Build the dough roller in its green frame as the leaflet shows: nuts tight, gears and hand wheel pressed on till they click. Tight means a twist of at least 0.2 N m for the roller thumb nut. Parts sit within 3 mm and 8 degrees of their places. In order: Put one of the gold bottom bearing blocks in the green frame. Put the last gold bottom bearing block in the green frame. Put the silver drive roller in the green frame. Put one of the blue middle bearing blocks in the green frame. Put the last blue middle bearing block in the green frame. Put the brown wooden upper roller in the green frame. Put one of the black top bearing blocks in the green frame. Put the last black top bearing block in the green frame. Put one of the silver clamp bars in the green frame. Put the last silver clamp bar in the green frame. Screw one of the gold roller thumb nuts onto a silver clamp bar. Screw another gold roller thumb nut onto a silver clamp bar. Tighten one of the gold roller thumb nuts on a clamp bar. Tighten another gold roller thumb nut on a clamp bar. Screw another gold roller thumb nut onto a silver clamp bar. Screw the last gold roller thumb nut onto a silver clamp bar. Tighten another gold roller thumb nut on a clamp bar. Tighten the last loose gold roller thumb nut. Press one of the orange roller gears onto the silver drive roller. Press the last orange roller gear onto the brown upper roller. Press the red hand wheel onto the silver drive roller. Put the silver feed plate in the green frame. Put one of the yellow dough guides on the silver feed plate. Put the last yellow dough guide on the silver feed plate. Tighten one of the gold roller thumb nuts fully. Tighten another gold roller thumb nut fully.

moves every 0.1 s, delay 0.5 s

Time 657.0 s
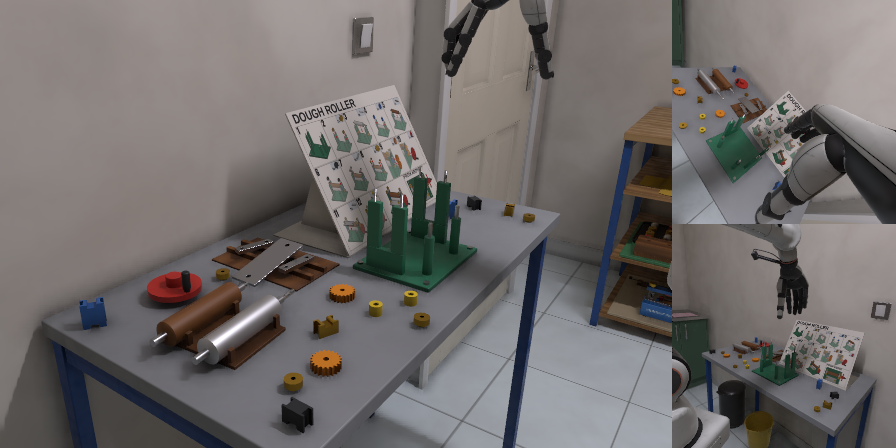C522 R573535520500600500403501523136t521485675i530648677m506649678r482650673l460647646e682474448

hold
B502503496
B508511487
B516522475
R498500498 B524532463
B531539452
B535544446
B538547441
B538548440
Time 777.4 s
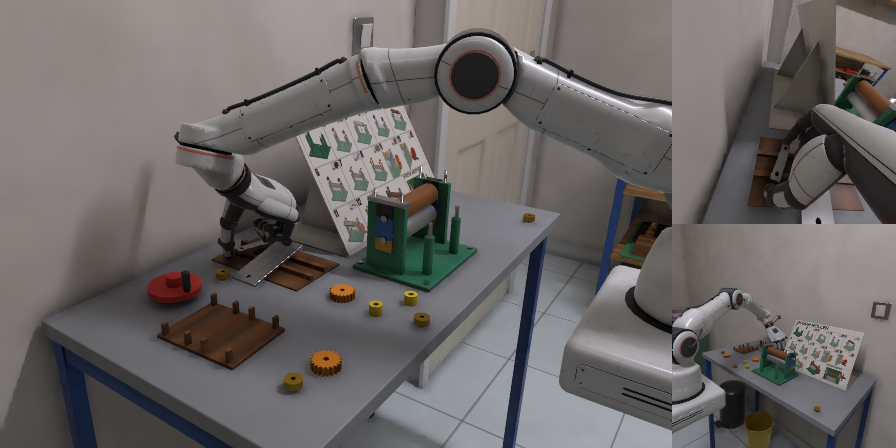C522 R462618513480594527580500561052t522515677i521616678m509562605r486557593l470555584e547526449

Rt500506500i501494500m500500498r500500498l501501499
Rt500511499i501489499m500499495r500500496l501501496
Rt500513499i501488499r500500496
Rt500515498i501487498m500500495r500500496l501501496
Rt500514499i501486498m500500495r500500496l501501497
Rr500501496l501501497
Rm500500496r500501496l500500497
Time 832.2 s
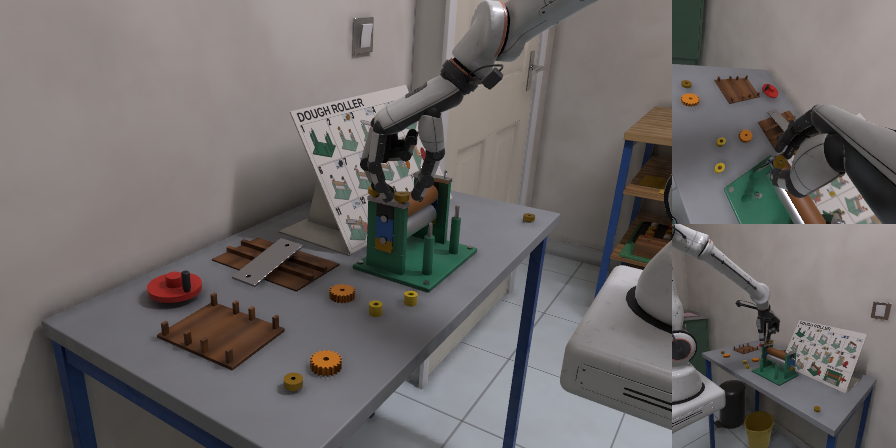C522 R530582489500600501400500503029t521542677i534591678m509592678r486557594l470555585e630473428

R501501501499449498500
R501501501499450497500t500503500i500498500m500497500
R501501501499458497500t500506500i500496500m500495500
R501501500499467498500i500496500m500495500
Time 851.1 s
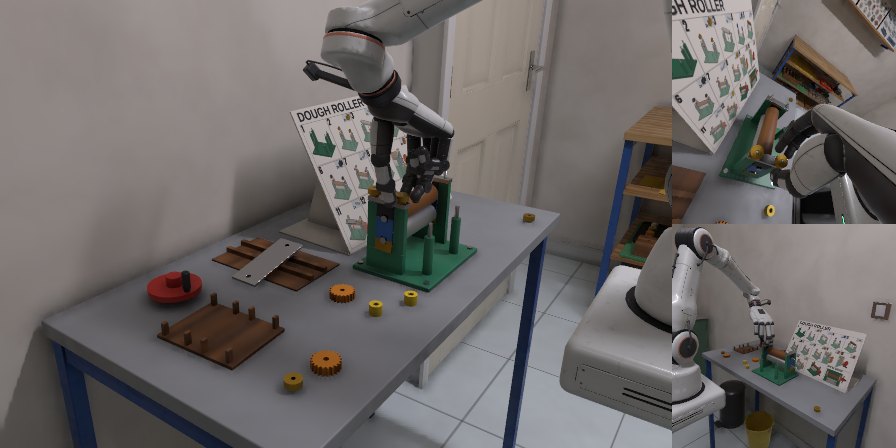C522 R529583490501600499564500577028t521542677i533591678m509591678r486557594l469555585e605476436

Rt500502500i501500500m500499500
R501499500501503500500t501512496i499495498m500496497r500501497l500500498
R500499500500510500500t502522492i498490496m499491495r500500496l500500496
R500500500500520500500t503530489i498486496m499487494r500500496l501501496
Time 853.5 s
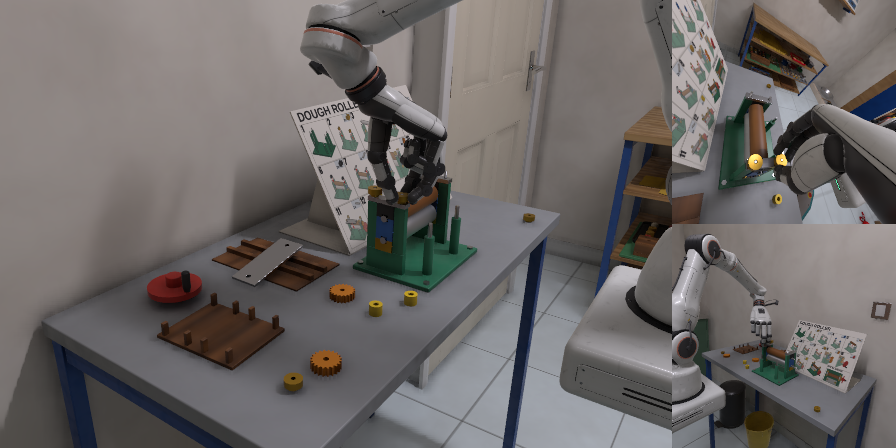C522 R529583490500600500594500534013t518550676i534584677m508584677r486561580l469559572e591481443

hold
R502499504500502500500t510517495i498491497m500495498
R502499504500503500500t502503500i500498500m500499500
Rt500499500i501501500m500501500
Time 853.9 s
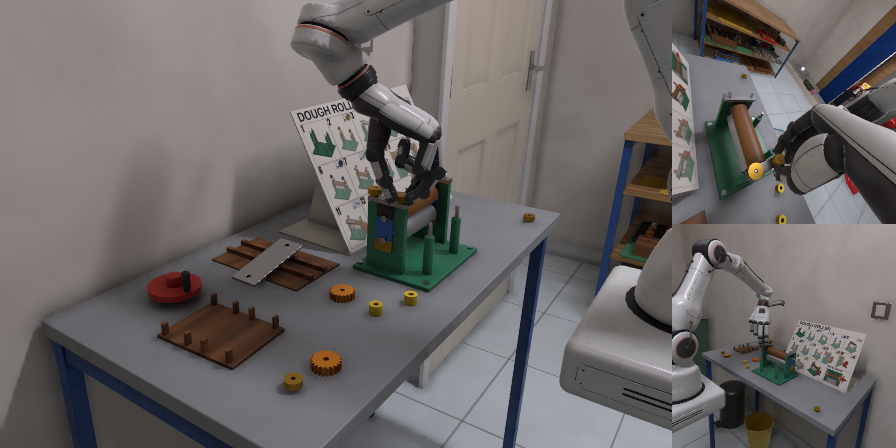C522 R529583489500600500600500505011t518550675i534586677m508580676r486561580l469559572e587484447

Rt501499500i500502500m500501500
Rt502499500i500502500m500502500
Rt502499500i500503500m500503500
Rt503495500i500505500m500508500r500498503l501498503
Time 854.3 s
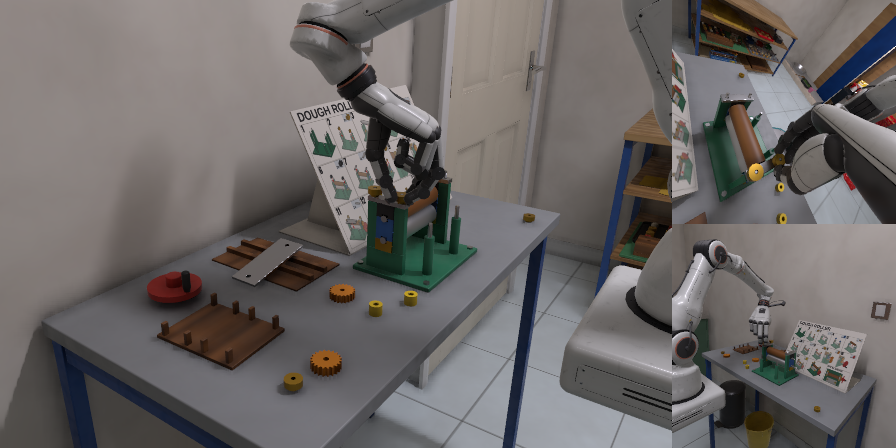C522 R529583489501600499600499504012t517550676i533586677m508580676r486561580l469559572e586484447

Rt504494500i500503500m501510501r500496505l500498505
Rt504494500m502509501r500497509l501496505
Rt502498500m501503501r500499507l501498506
Rr500500506l501500505
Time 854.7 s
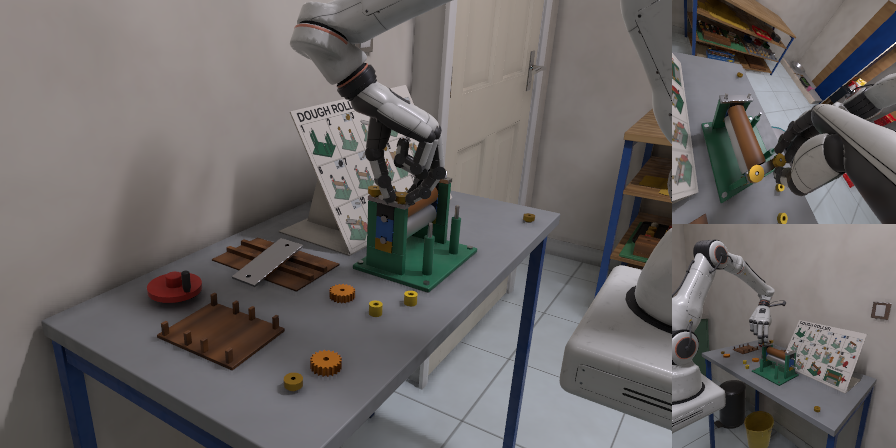C522 R529583489500600499600500503018t517547676i534588677m508583676r486561580l469559572e586484447

R502498500l501500505
R502492500m500499500r500500503
R501486500r500500503l500500502
R497484503l500500502
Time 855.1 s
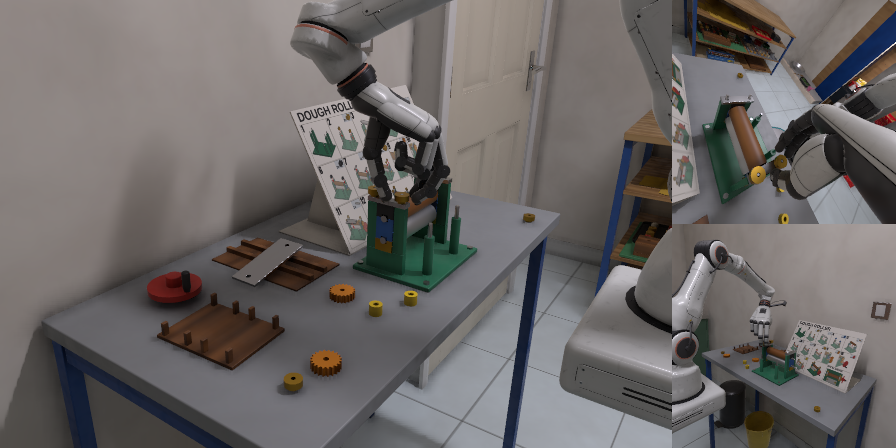C522 R529583490500600500600500503032t521540676i534592677m509594677r486557588l469555579e586484447

R491486507
R482492513
R476498517
R480505515
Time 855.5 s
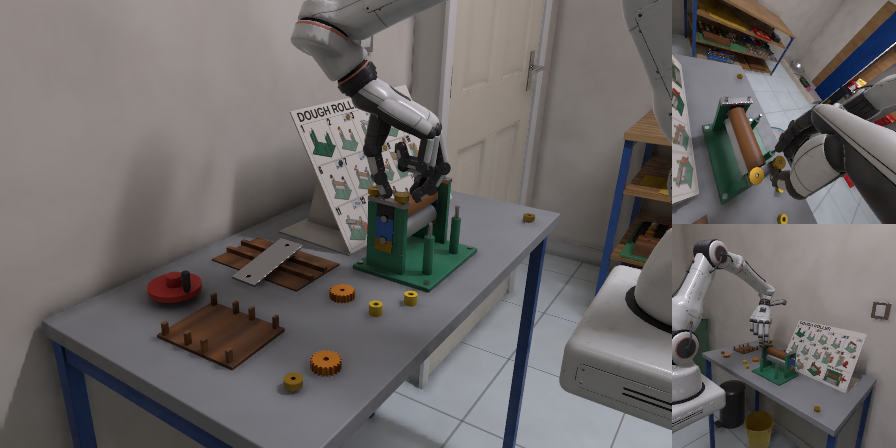C522 R530581490500600500600500503030t521541676i534592677m509592678r486557592l470555583e587484447

R487510510
R495512505
R499511501
R501507500
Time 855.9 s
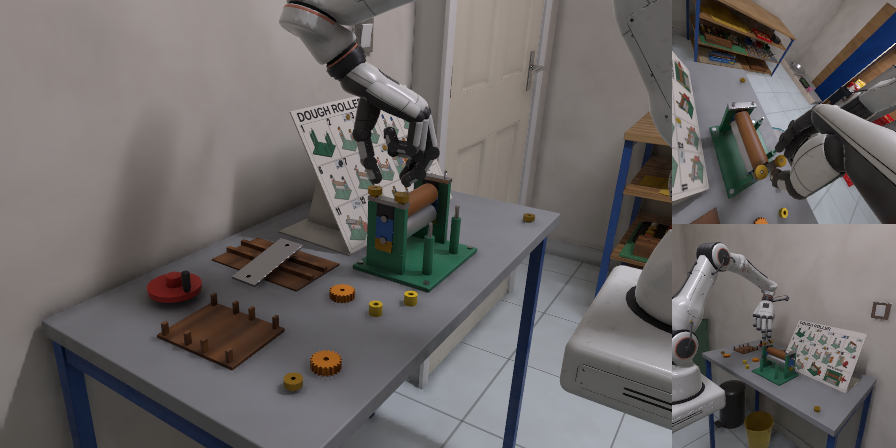C522 R522576495501600499600499502030t521541676i534592677m509592678r486558594l470555585e581488450

R501503500
hold
hold
hold
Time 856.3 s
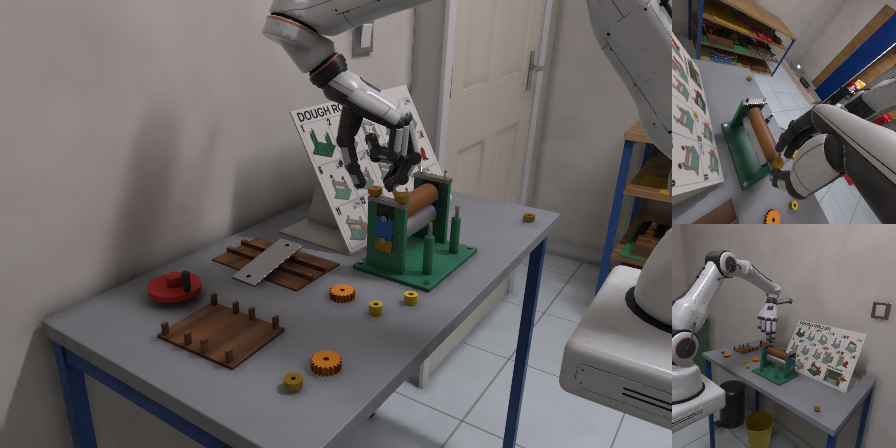C522 R519581498501600499600499502030t521541676i534592677m509592678r486558594l470555585e577491452

R501499500500487501500t500499500i500501500
R501499500500473501500t500505499i500499500m500498499r500500498l501500498
R501499499501462500500t500501500m500499500r500499500l501500500
R501499499501454500500t500503500i500499500m500498500r500500499l500500499
R501498499501451500500t501510498i499495499m500495499r500500497l500501497
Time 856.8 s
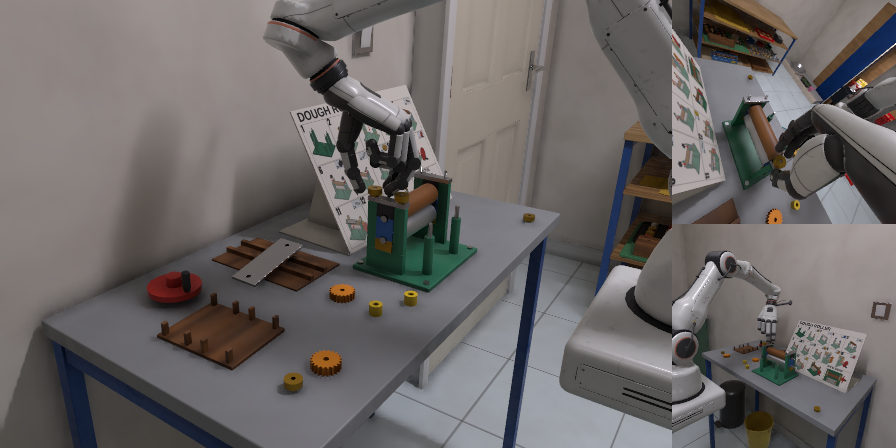C522 R518582498501600500600500502030t521541676i534592677m509592678r486558594l470555585e577491452

R502497499501449501500t500501500i500500501m500499500r500500501l500501500
R502498499501449501500t500505499i500497500m500497499r500500499l501500499
R502498499501450501500t499494502i501502501m500503502r500500502l500500502
R502498499501451501500m500503501
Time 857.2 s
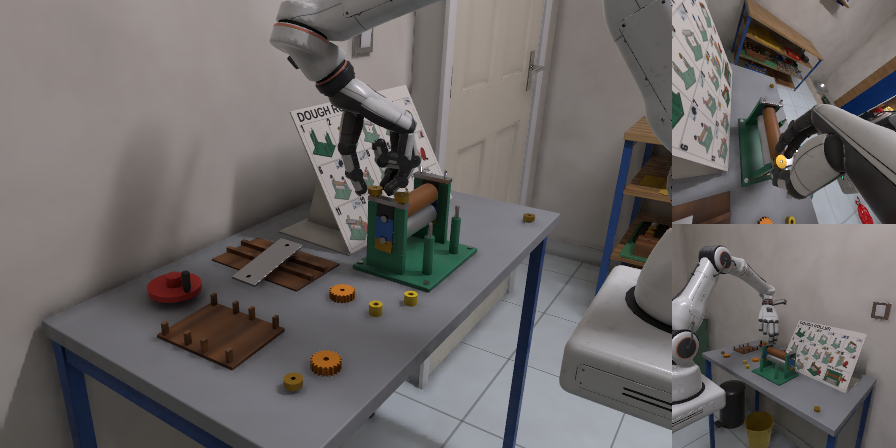C522 R518582498500600499589500545027t521543676i534591677m509591677r486557593l470555584e585484445

R503498500501452501500t499494501l500500502
R502497500501456501500t500499500i500501500
R502497500501461501500
R502498500500467502500
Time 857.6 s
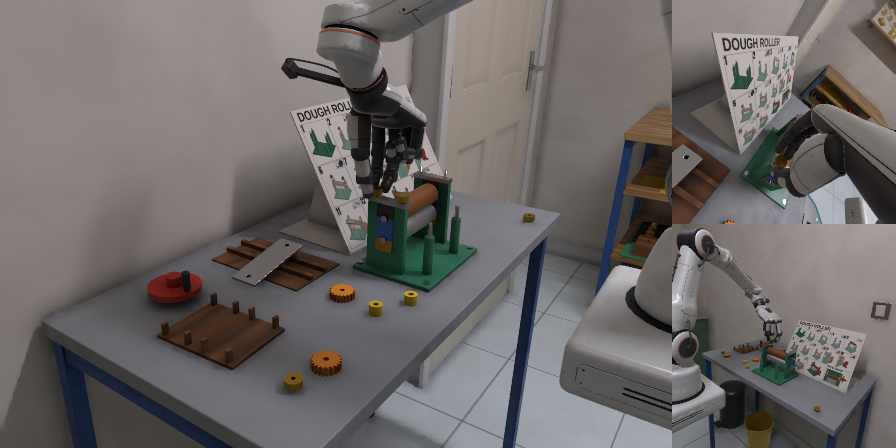C522 R518582497501600499533501594021t522546676i533589678m509588677r486557592l470556583e605476437

R502499500500473502500t500501500
R501498501500477502500
R501498501500480501500
R501499501500482501500
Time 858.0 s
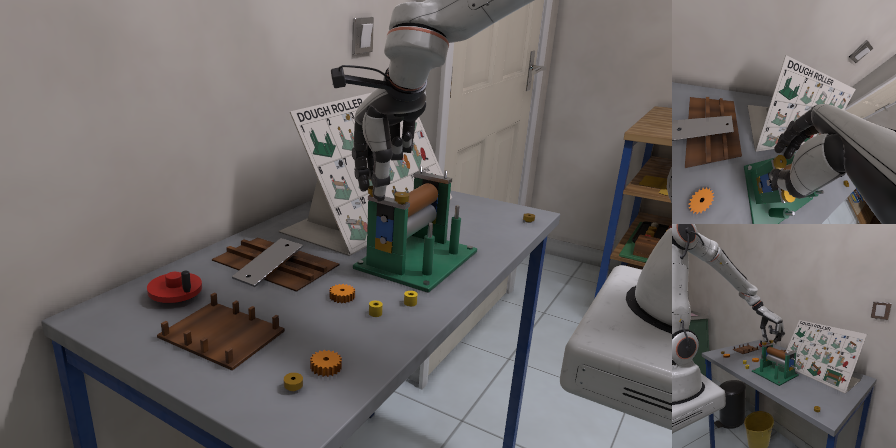C522 R518582497502600500465501594029t521540677i534591678m509591678r486557594l470556585e622473433

R501499501500484501500
R501499501500484501500
R501499501499484501500
R501500501499484501500
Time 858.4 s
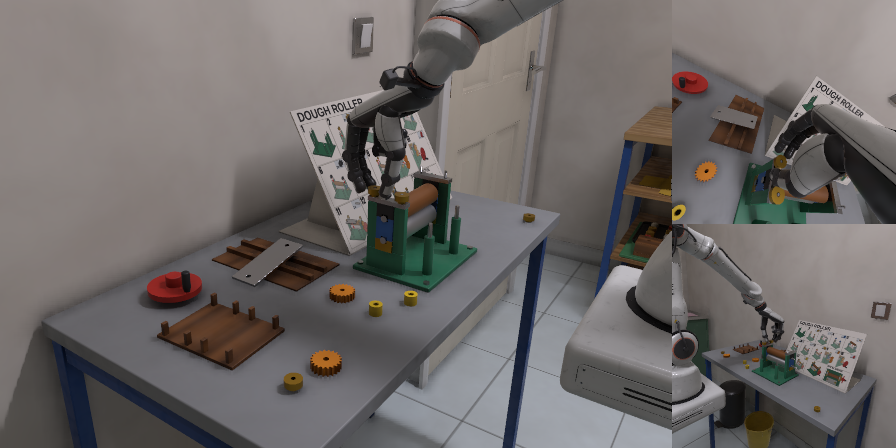C522 R519582497501600500431501572028t521542677i534591678m509591678r486557594l470556585e626473431

R500499501499484501500
R500499500499482500500
R501500501500481500500
R501500501500478500500
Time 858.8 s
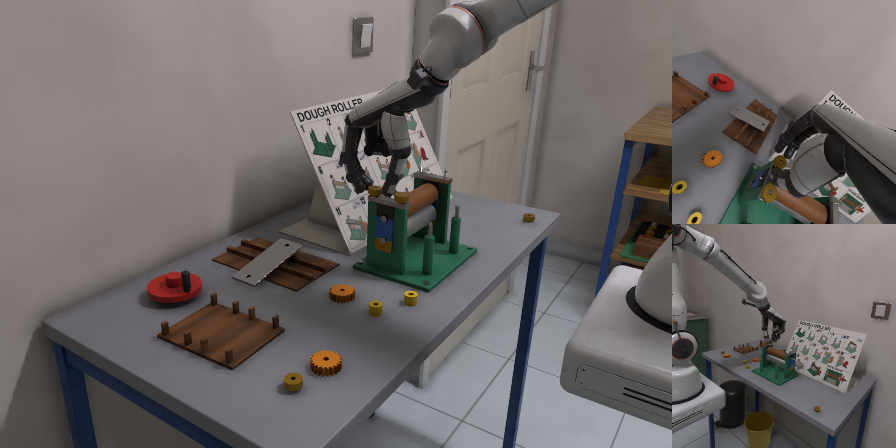C522 R519582497501600501415500552028t521542677i534591678m509591678r486557594l470556585e626473431

R501499500499475501500
R500499500499473501500
R500500501499468500500
R500501501499462499500
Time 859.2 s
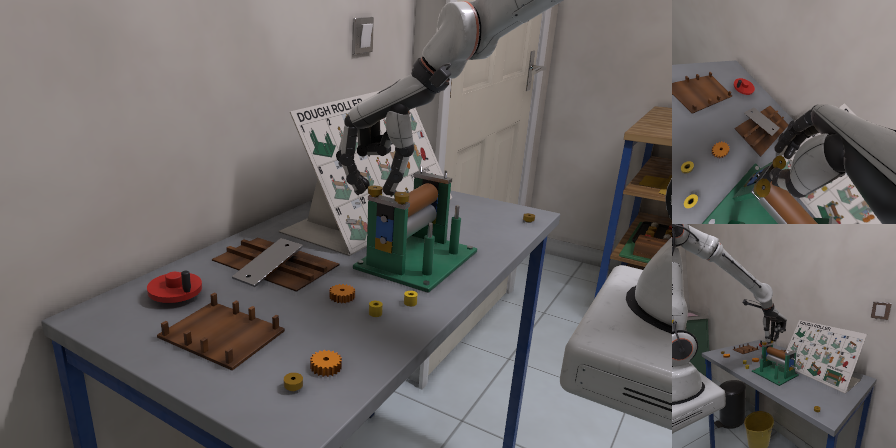C522 R519582497501600501404501528028t521542677i534591678m509591678r486557594l470556585e623473434

R501501501498457499500
R501500501498453499500
R501500501499451499500
R501501500499450498500t500501500i500499500m500499500
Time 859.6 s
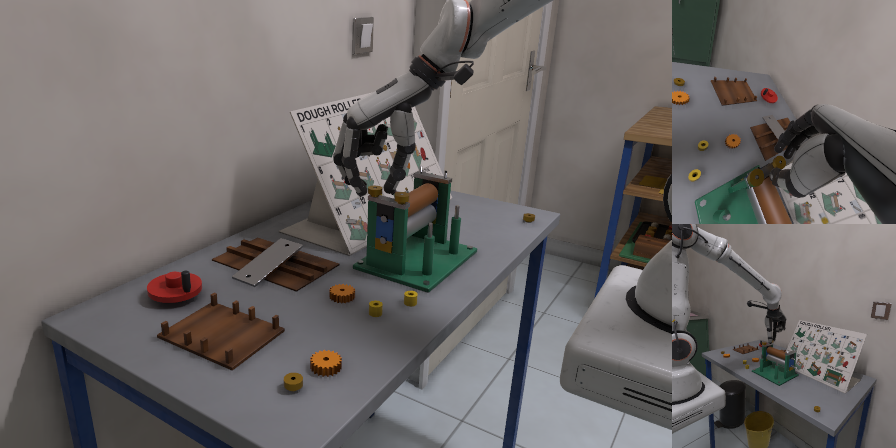C522 R519582497500600502401500490028t521542677i534591678m509591678r486557594l470556585e617474441

R501501500498456498500t500506500i500495500m500495500
R500501501498464498500i500495500
R500500500499477498500t500506500i500494500m500495500
R501500499t500503499i499499500m500499500
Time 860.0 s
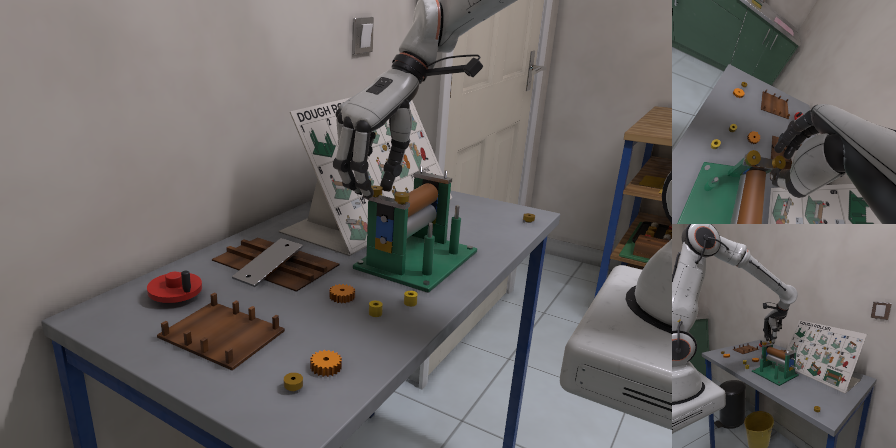C522 R519582497499600502429500430028t521542677i534591678m509591678r486557594l470556585e603479455

R502500499500500498500t501513496i499494498m500496498r500500497l501500497
R501500499500503498500t502522492i498490496m499492496r500500496
R501499499499510499500r500500496l501501496
R501499499499522500500t503522493i498489496m500493497r500500496l501501496
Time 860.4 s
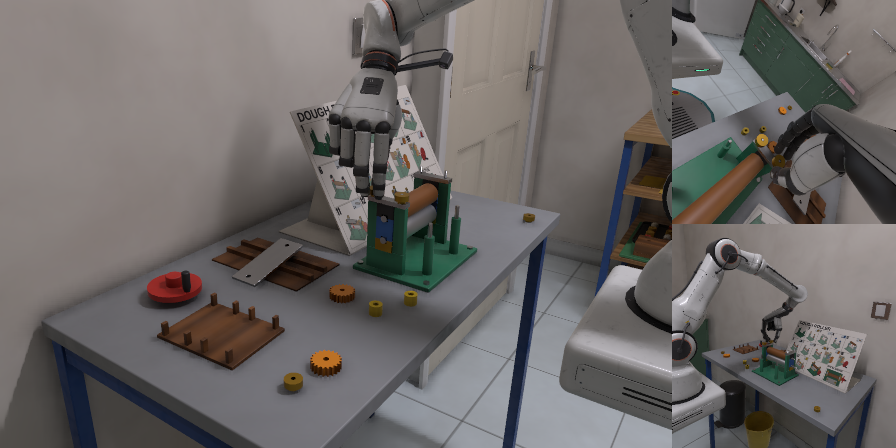C522 R518582498498600500482500402020t522546677i534587678m509587678r486557594l470556585e592487463

R501498498500535500500t503523492i498488496m500493497r500500496
R501498498500546501500t505525492i498487496m500492497r500501496l500501497
R501498498500551501500i498488496r500501496l500501497
R501498498501552501500t506524492r500501496l500501497
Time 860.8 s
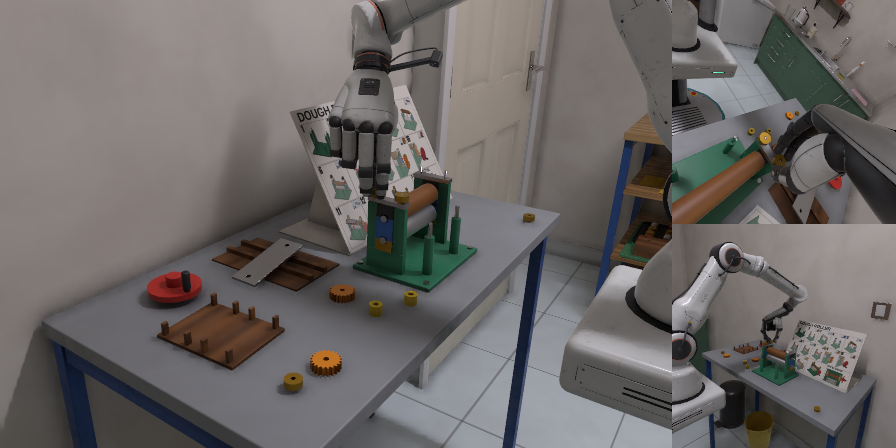C522 R518582498500600500482500402015t521548676i534585678m508583676r486557591l470556582e592487463

R500498498501548502500t506522493i497490497m500493497r499501496l500501497
R501498498501542502500t506521493i497491497r499501497l500501497
R500497498501539502500t507520494i498492497m500494498r499501497l500501497
R500497498502534502500t507519494m499494498r500502498
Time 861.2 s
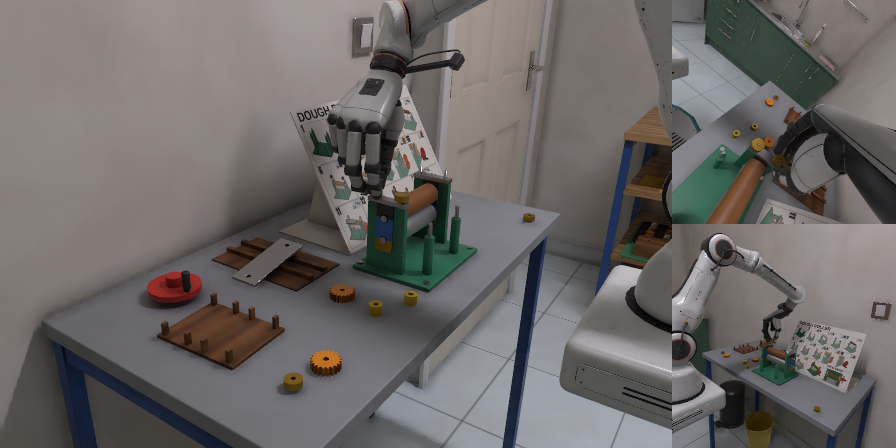C522 R519583498501600500433501426014t519548676i534584678m509583676r486558586l470557578e604479454

R500498498502528501500
R500498498501525501500t508518495i498492498r500502499
R500498499501522501500
R499498499501520500500t509519495
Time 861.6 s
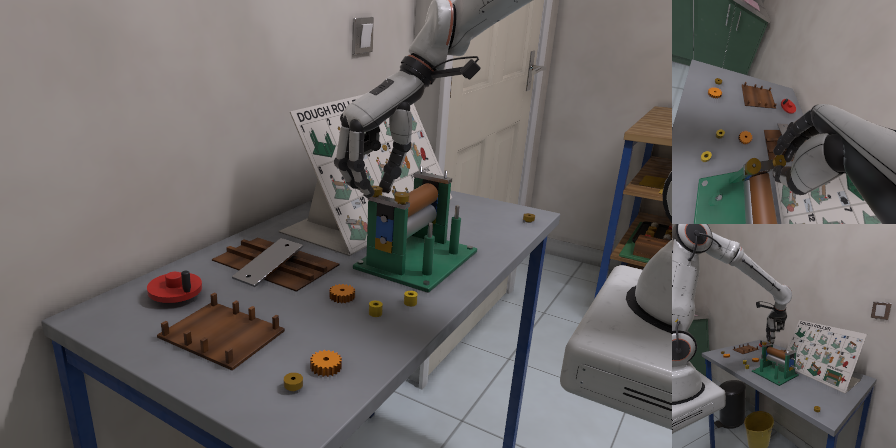C522 R519583497502600499401501485015t518548676i534584678m509583677r486558581l469559574e617474440

R499498499501519500500
R500498499501517501500t509517495i498493497m500495498
R500498499501517501500t510516495
R499498499500517500500t510515496m500496498
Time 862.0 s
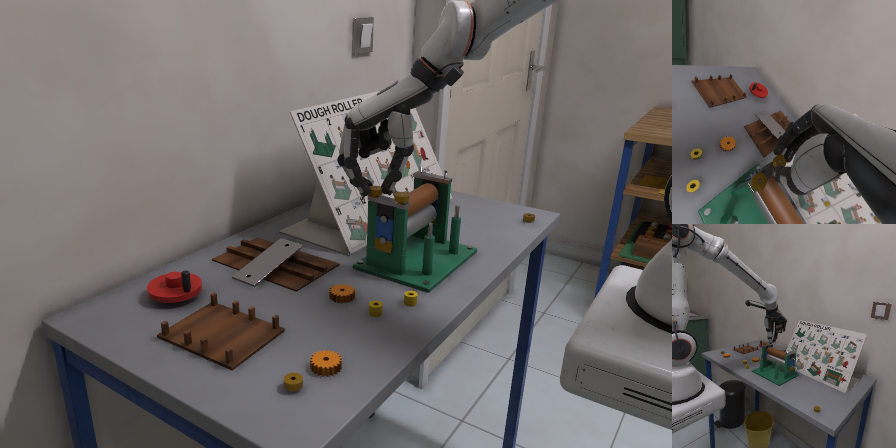C522 R519583497501600499404501526015t518548676i534584678m508584677r486560579l469559572e623473433

R499498499500517500500m500495498
R499498499500517500500t510516495i499492497m500494497
R499497500501518500500t510518494i499491497
R499498500501521500500i498491497m500493497
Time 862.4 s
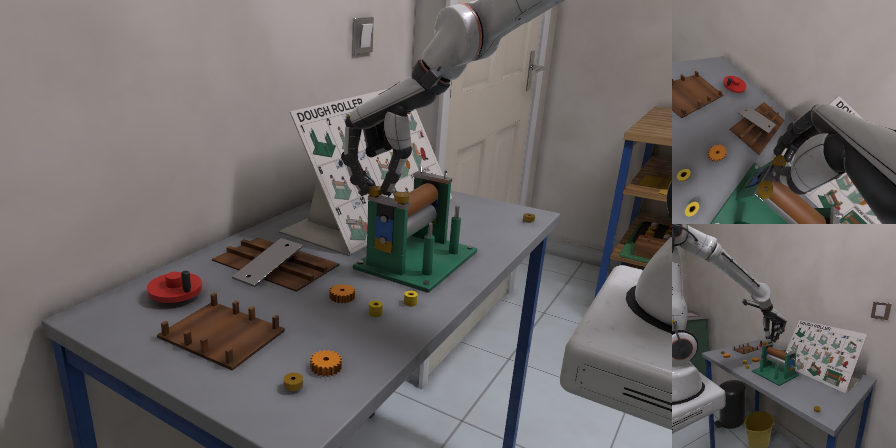C522 R519583497500600500414500551015t518548676i534585678m508584677r486561579l469559572e626473431

R499498499501524500500t509519494i498490497m500493497
R498497500500527500500t509521494i497489497m500492497
R498498500500534500500
R498498500500544500500
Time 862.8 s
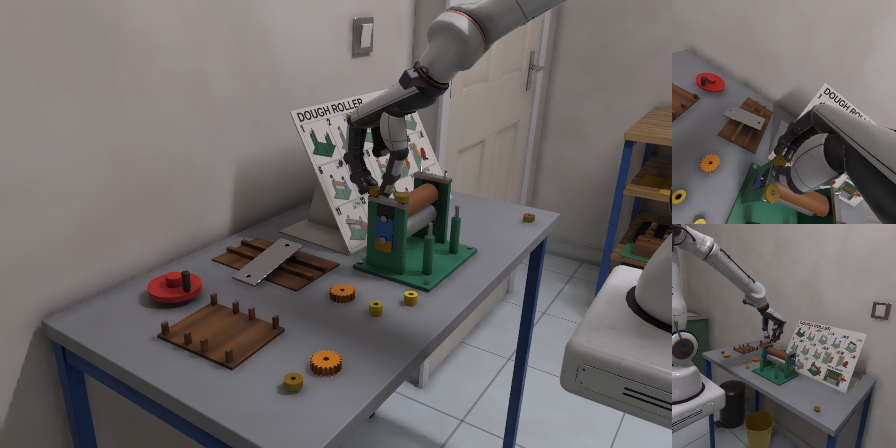C522 R519583497500600499429501571015t519548676i534585678m509584677r486561579l469559572e626473431

R499498500501549499500t510520494i498489496m499492497
R498499501500551499500t510518494i498490496m499493497
R498499501500551499500t510516495i499491497m499494498
R498499502500552499500t510515496m500495498
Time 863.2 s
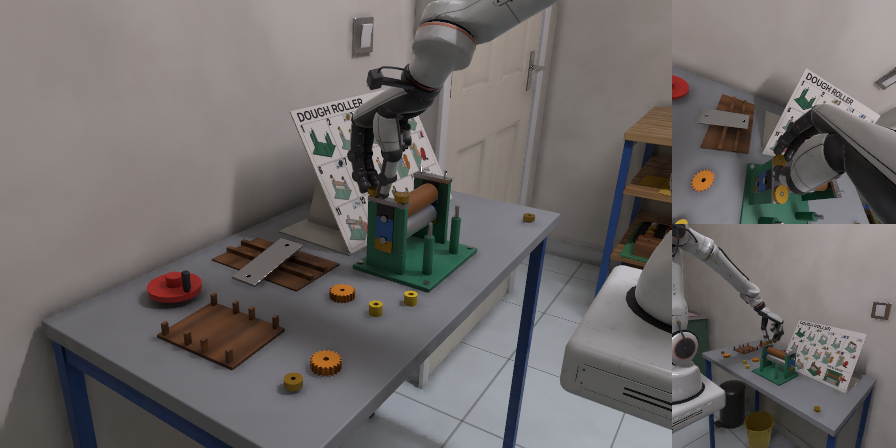C522 R519583497500600499461501592015t520548676i534585678m509584677r486561579l469559572e621473433

R498499502499553499500t511516495
R500500503499553499500t505515496i498493498
R501500502499554499500
R502500502499553499500t505515495m500492497
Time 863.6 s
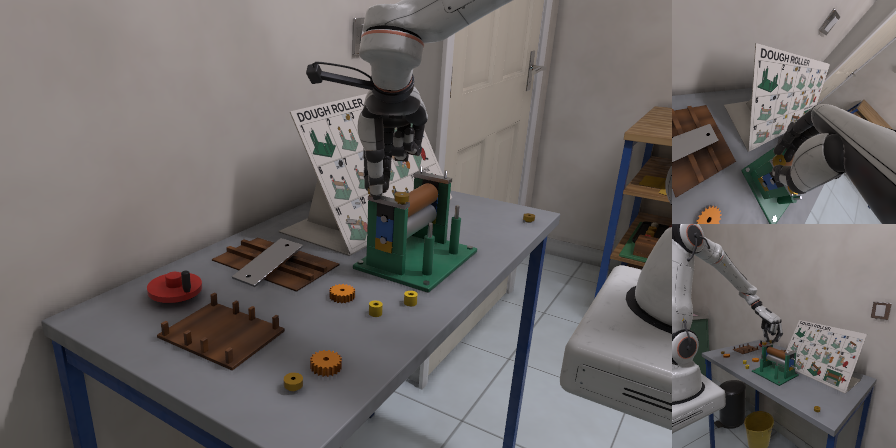C522 R519582497499600500531501595015t519548676i533585678m508584677r486561579l469559572e602477438

R502500501498549500500
R502500498498541500500t500512497m499489496
R502500497499528500500t500506499i499498500m499494498
R501500497499514500500t501500500i500501500m500499500
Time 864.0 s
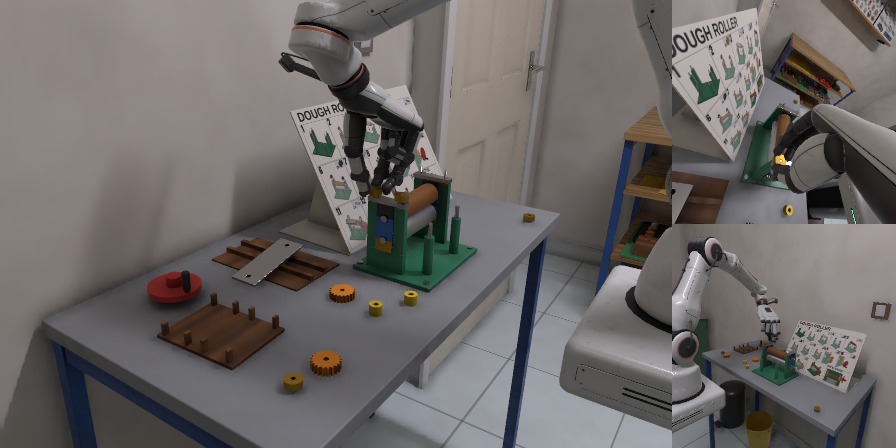C522 R518582498499600501589500545015t523549677i534583678m509586678r486561579l469559572e582486447

Rt501500500i500501500m500500499
Rt501500499i500501499m500501499
Rt500499499i500501499m500502499
Rt500498500i500502500m500503500
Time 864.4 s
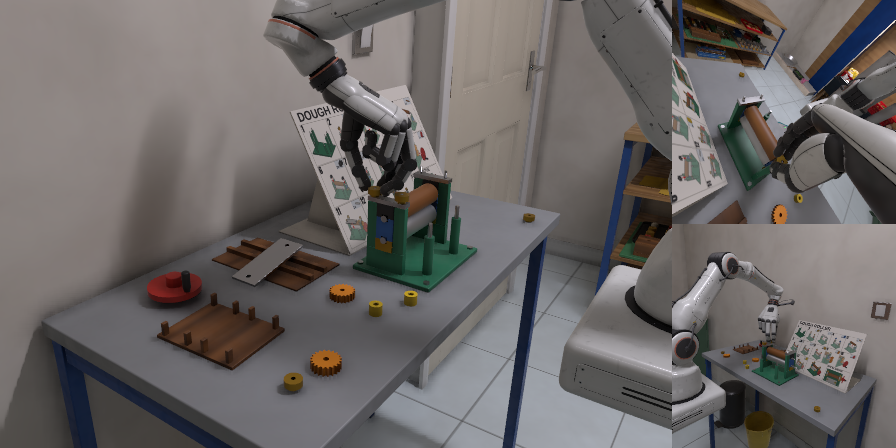C522 R519582499500600501598500481013t526550676i533581677m509587678r486561579l469559572e575493456

Rt497495500i500505500m500504500r500500504l501498504
Rt495495500i500506500m500501500r500498505l500498505
R501499500500494500500i500505500m500501500r500497510l501498508
R502499500500481500500i500502501m500501501l501498506
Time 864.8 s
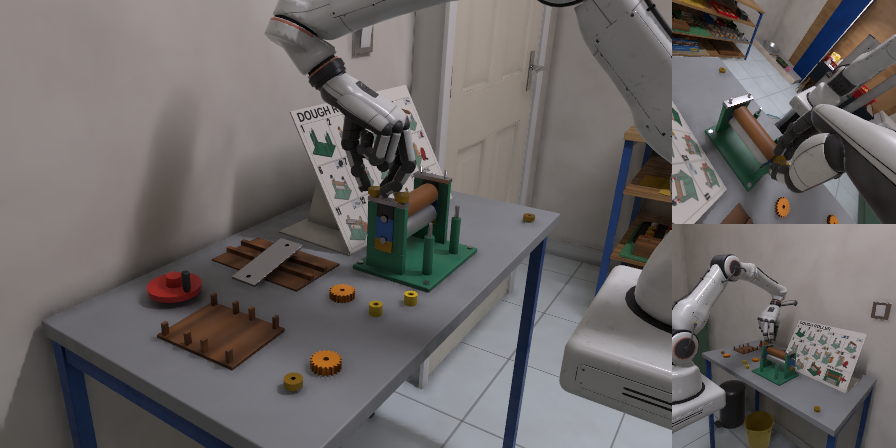C522 R518582498500600500597500474017t527548676i534584677m509589678r486561579l469559572e575494457

R501499500500467501500r500500505l500500504
R501499500501455501500t499500500r500500503l500500502
R501498499501449500500r500500503l500500503
R501498499501447500500m500499500
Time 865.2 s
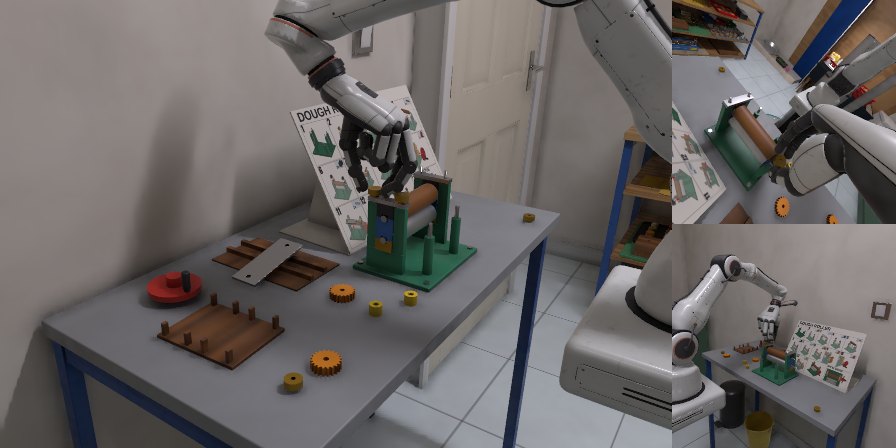C522 R518582498500600500597500475026t524543676i534590677m509591677r486559584l469557576e575494456

R501498499501447500500r500499502
R501498499502448500500l501499501
R502497499502448501500
R502497499501449501500
